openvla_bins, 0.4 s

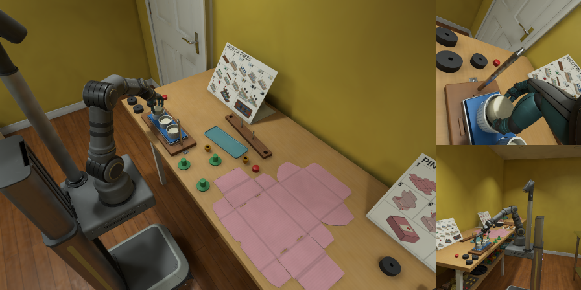R -313 -190 1335, 0 72 69, 42 -63 65, 43, tips 12 11 104, 20 66 105, 5 67 105. Base. Camera 1780, 0 -71 -71

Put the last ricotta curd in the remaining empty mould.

128 129 129 128 128 128 90 128 128 128 128 128 128 128 128 128 128 128 128
